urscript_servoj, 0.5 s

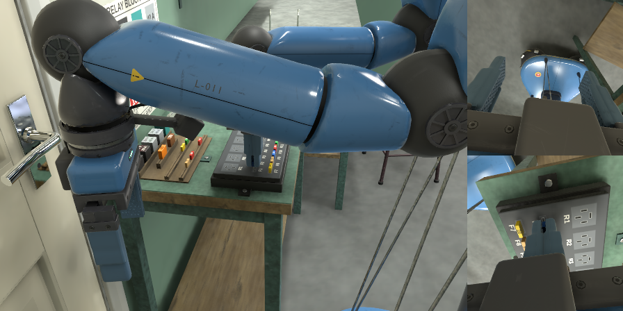R joints -10 -9 105 0 -96 -65, 378 -166 878, 0 0 -100, 97 -26 0, 4. L joints -5 21 87 0 -109 5, 558 172 988, 0 0 -100, 0 -100 0, 94. Torso joints 805. Base. Camera 438 538 1303, -2 -86 -51, -100 5 -4
servoj([-0.1689, -0.1502, 1.8246, -0.0045, -1.6734, -1.1403]) # right
rq_move(244) # right
servoj([-0.0920, 0.3751, 1.5198, 0.0000, -1.8954, 0.0921]) # left
rq_move(0) # left
set_torso([0.805])
set_base([0.000, 0.000, 0.0000])

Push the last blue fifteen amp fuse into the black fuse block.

servoj([-0.1696, -0.1553, 1.8204, -0.0022, -1.6633, -1.1386]) # right
rq_move(255) # right
servoj([-0.0921, 0.3742, 1.5213, 0.0000, -1.8956, 0.0921]) # left
set_base([0.000, 0.000, 0.0002])
